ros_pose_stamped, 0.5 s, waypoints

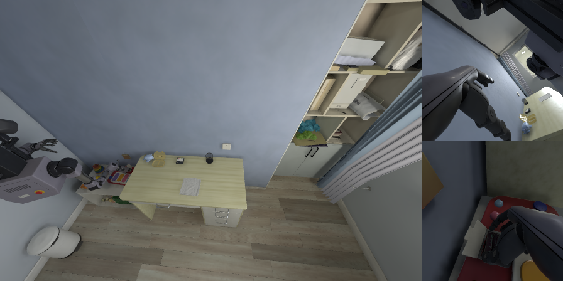R 414 -356 517, 52 0 -85, -49 -82 -30, 31, tips 15 17 124, 23 80 126, 5 45 63, -12 43 55, -28 40 51. L 322 -25 1149, -18 -82 -54, 13 53 -84, 96, tips 15 12 123, 26 -104 125, 5 -107 125, -16 -107 122, -39 -101 104. Base. Camera -893 -1089 2035, 67 -20 -71, -32 -95 -3
right_pose: {position: {x: 0.4143, y: -0.3560, z: 0.5165}, orientation: {x: -0.916, y: 0.293, z: -0.260, w: 0.081}}
right_gripper: {position: 0.0305}
right_thumb: {thumb_x: 0.0145, thumb_y: 0.0170, thumb_z: 0.1242}
right_index: {index_x: 0.0235, index_y: 0.0800, index_z: 0.1257}
right_middle: {middle_x: 0.0050, middle_y: 0.0451, middle_z: 0.0627}
right_ring: {ring_x: -0.0118, ring_y: 0.0425, ring_z: 0.0554}
right_little: {little_x: -0.0277, little_y: 0.0401, little_z: 0.0509}
left_pose: {position: {x: 0.3220, y: -0.0246, z: 1.1488}, orientation: {x: -0.102, y: -0.873, z: 0.474, w: 0.050}}
left_gripper: {position: 0.0960}
left_thumb: {thumb_x: 0.0151, thumb_y: 0.0124, thumb_z: 0.1229}
left_index: {index_x: 0.0258, index_y: -0.1039, index_z: 0.1250}
left_middle: {middle_x: 0.0050, middle_y: -0.1067, middle_z: 0.1250}
left_ring: {ring_x: -0.0161, ring_y: -0.1067, ring_z: 0.1220}
left_little: {little_x: -0.0394, little_y: -0.1007, little_z: 0.1039}
base: {forward: 0.0000, left: 0.0000, turn_left: 0.000}

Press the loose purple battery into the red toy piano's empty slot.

right_pose: {position: {x: 0.4163, y: -0.3563, z: 0.5142}, orientation: {x: -0.913, y: 0.320, z: -0.249, w: 0.052}}
right_gripper: {position: 0.0155}
right_thumb: {thumb_x: 0.0194, thumb_y: 0.0511, thumb_z: 0.1141}
right_index: {index_x: 0.0205, index_y: 0.0441, index_z: 0.1148}
right_middle: {middle_x: 0.0050, middle_y: 0.0445, middle_z: 0.0628}
right_ring: {ring_x: -0.0117, ring_y: 0.0432, ring_z: 0.0558}
right_little: {little_x: -0.0275, little_y: 0.0399, little_z: 0.0512}
left_pose: {position: {x: 0.3221, y: -0.0244, z: 1.1489}, orientation: {x: -0.102, y: -0.873, z: 0.474, w: 0.050}}
left_thumb: {thumb_x: 0.0152, thumb_y: 0.0126, thumb_z: 0.1232}
left_index: {index_x: 0.0257, index_y: -0.1056, index_z: 0.1251}
left_ring: {ring_x: -0.0163, ring_y: -0.1072, ring_z: 0.1217}
left_little: {little_x: -0.0398, little_y: -0.1023, little_z: 0.1039}
